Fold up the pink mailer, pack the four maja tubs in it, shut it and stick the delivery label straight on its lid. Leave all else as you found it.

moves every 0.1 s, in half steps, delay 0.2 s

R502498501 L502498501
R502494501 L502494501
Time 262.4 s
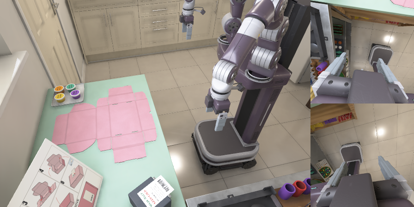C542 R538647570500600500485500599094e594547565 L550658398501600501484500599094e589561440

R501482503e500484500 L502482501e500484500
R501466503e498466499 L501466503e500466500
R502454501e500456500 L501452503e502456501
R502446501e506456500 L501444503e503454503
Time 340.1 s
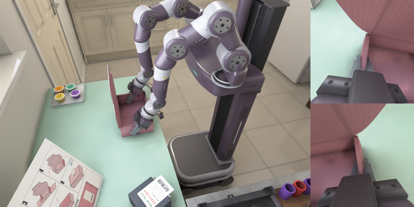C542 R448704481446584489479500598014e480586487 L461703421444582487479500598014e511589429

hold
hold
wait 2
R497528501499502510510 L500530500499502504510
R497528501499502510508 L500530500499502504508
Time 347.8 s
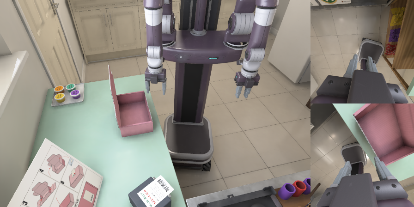C542 R491671459500600500401500515072e494544470 L597672454500600500400500498030e597547473

B498497513
B499499506
hold
hold
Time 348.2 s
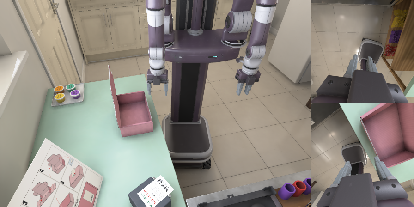C542 R493671457500600500400500509072e495544468 L599672457500600500400500493030e597547476

hold
R466478507500518500500e476484528
R430458514500534500500e454468554
R412450523500544500500e449466561
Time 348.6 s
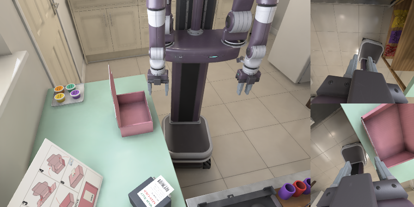C542 R493671457500600500401500511072e493543471 L600672457500600500400500493030e597547476

R406452529500548500500e455468563
R405454535499548502500
R410456541501548503500
R414456549501550503500
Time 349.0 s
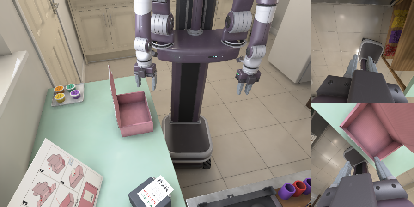C542 R474660462501600499409501542072e483536485 L599672458500600500400500493030e597547476

R415460557501548504500
R418464565500548506500
R421468570500548506500
R423476575500548506500
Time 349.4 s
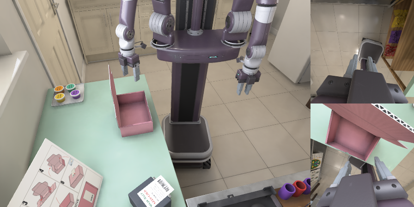C542 R453651475499600498433501575072e479531497 L599672457500600500400500493030e597547476

R424484580500548506500
R422494579499546508500
R420504578499544508500
R418516573501538509500
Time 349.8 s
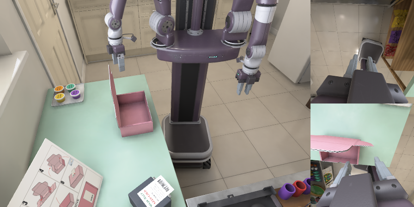C542 R437647491495600496463502593072e475531506 L599672458500600500400500493030e597547476

R416524566501532511500
R411530556501526511500
R408536547502522511500
R405542537502516513500
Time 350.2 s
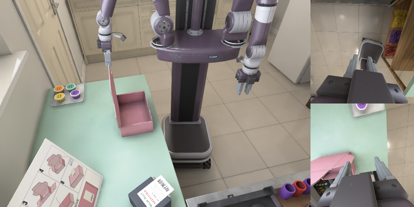C542 R418652505488599497487501599072e463536510 L599672458500600500400500493030e597547476

R403544530502512513500
R401544523502508513500
R401544517499506515500
R401546511499504516500
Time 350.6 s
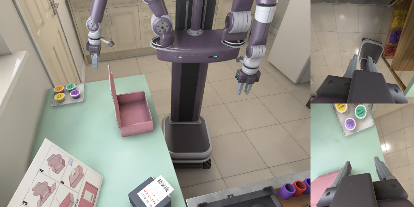C542 R400661511482598499496500600072e448547513 L599672458500600500400500493030e597547476

R399546505500502517500
R401546500500502517500
R401544498500500517500
R401544493500498519500
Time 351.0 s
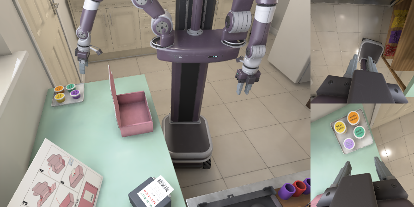C542 R379671513472596499498500600072e435561513 L599672458500600500400500493030e597547476

R401544492500498519500
R406542489500500519500
R413540487498500518500
R424536489499498516500
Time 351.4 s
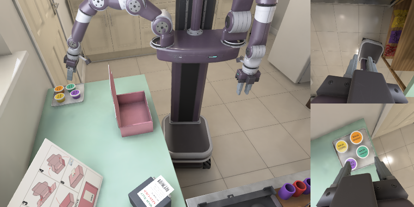C542 R357682512462592499498500600072e426578513 L599672458500600500400500493030e598547476

R438534489500498513500
R467520493
R488504498
hold
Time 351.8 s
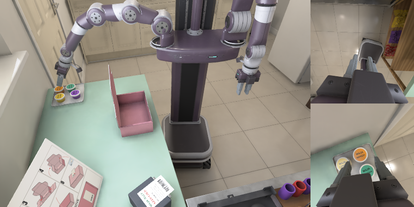C542 R342690510454589499497500600072e422593512 L599672458500600500400500493030e598547476

hold
hold
hold
R503498499
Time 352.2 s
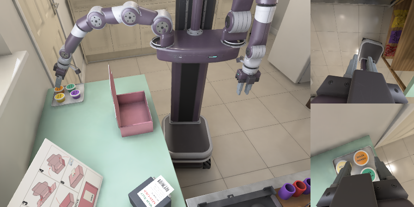C542 R342690510453588499497500600072e422593512 L599672458500600500400500493030e598547476

hold
hold
hold
R504516495
R503534491
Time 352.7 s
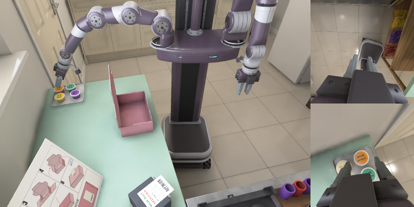C542 R342690510453588499497500600072e422593512 L599672458500600500400500493030e598547476

R496538492
R488532498
R485530499
R485526499
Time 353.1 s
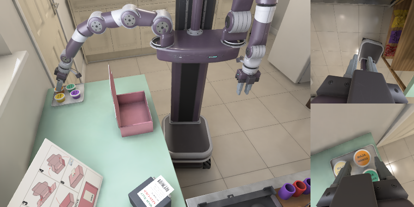C542 R340699508453588499497500600072e421601511 L599672458500600500400500493030e598547476

R494520500
hold
hold
R502496501499500502483
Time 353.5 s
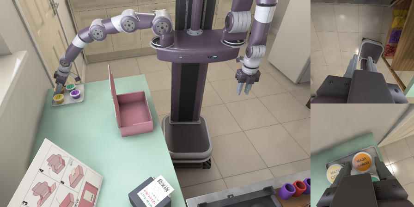C542 R338702508453588499497500600072e421608511 L599672458500600500400500493030e598547476

hold
hold
hold
hold
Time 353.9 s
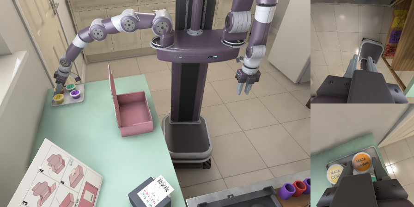C542 R338702508453588498497500600058e421608511 L599672458500600500400500493030e598547476

R502498501500500500495
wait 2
R502464501
R505430498
R517412489501498498500
R536418481499496496500
R568442492497500490500
